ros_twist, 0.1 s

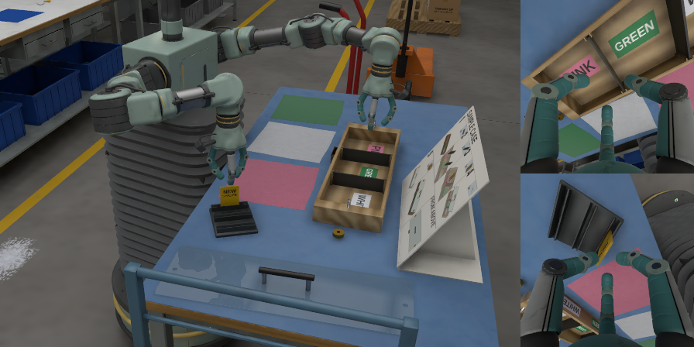R 396 -295 109, 0 0 -100, -63 78 0, 29, tips 0 -22 147, 19 11 147, -20 11 146. L 647 139 150, -3 -3 -100, 13 -99 2, 55, tips 0 35 146, 31 -18 146, -30 -18 146. Base. Camera 1043 -1383 831, -40 78 -49, 89 46 1

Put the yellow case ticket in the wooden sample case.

right_twist: {linear: {x: 0.003, y: -0.007, z: -0.073}, angular: {x: 0.00, y: 0.00, z: 0.00}}
right_gripper: {position: 0.021}
right_thumb: {thumb_x: 0.000, thumb_y: 0.000, thumb_z: 0.000}
right_index: {index_x: 0.000, index_y: 0.000, index_z: 0.000}
right_middle: {middle_x: 0.010, middle_y: 0.000, middle_z: 0.000}
left_twist: {linear: {x: 0.000, y: 0.000, z: 0.000}, angular: {x: 0.00, y: 0.00, z: 0.00}}
left_gripper: {position: 0.055}
left_thumb: {thumb_x: 0.000, thumb_y: 0.000, thumb_z: 0.000}
left_index: {index_x: 0.000, index_y: 0.000, index_z: 0.000}
left_middle: {middle_x: 0.000, middle_y: 0.000, middle_z: 0.000}
cmd_vel: {linear: {x: 0.000, y: 0.000}, angular: {z: 0.00}}
